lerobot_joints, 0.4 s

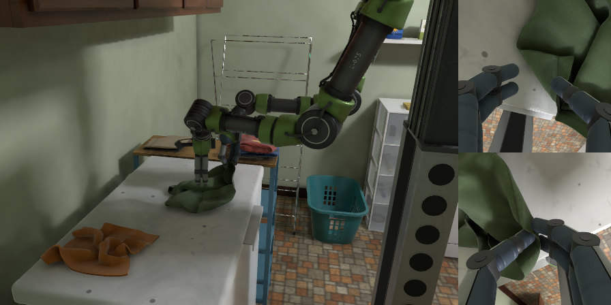R joints -3 0 91 40 -68 115, 509 -123 947, 5 8 -100, -49 -86 -9, 0, tips 0 -7 146, 12 4 146, -12 6 148. L joints -13 14 79 36 -77 112, 556 51 969, -1 2 -100, 21 -98 -2, 35, tips 0 27 145, 12 -25 147, -12 -26 147. Torso joints 828. Base. Camera 238 1150 1496, 19 -91 -36, -98 -21 2
{"right_j1.pos": -2.8, "right_j2.pos": 0.1, "right_j3.pos": 91.0, "right_j4.pos": 40.0, "right_j5.pos": -68.3, "right_j6.pos": 114.9, "right_grip.pos": 0, "right_thumb_x.pos": 0.0, "right_thumb_y.pos": -6.9, "right_thumb_z.pos": 146.0, "right_index_x.pos": 11.5, "right_index_y.pos": 4.2, "right_index_z.pos": 146.4, "right_middle_x.pos": -11.5, "right_middle_y.pos": 5.7, "right_middle_z.pos": 147.7, "left_j1.pos": -12.8, "left_j2.pos": 14.2, "left_j3.pos": 78.7, "left_j4.pos": 35.9, "left_j5.pos": -77.1, "left_j6.pos": 111.7, "left_grip.pos": 28, "left_thumb_x.pos": 0.0, "left_thumb_y.pos": 26.7, "left_thumb_z.pos": 145.3, "left_index_x.pos": 11.5, "left_index_y.pos": -25.5, "left_index_z.pos": 146.7, "left_middle_x.pos": -11.5, "left_middle_y.pos": -25.6, "left_middle_z.pos": 146.8, "t1.pos": 828.0, "forward.pos": 0.0, "left.pos": 0.0, "turn_left.pos": 0.0}

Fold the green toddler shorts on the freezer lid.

{"right_j1.pos": -2.8, "right_j2.pos": 0.1, "right_j3.pos": 91.0, "right_j4.pos": 40.0, "right_j5.pos": -68.3, "right_j6.pos": 114.9, "right_grip.pos": 0, "right_thumb_x.pos": 0.0, "right_thumb_y.pos": 16.8, "right_thumb_z.pos": 132.5, "right_index_x.pos": 11.5, "right_index_y.pos": -12.5, "right_index_z.pos": 137.5, "right_middle_x.pos": -11.5, "right_middle_y.pos": -14.2, "right_middle_z.pos": 137.5, "left_j1.pos": -18.3, "left_j2.pos": 18.0, "left_j3.pos": 71.6, "left_j4.pos": 24.2, "left_j5.pos": -69.5, "left_j6.pos": 129.6, "left_grip.pos": 30, "left_thumb_x.pos": 0.0, "left_thumb_y.pos": 27.8, "left_thumb_z.pos": 145.2, "left_index_x.pos": 11.5, "left_index_y.pos": -26.6, "left_index_z.pos": 146.6, "left_middle_x.pos": -11.5, "left_middle_y.pos": -26.9, "left_middle_z.pos": 146.8, "t1.pos": 828.0, "forward.pos": 0.0, "left.pos": -0.1, "turn_left.pos": 0.0}
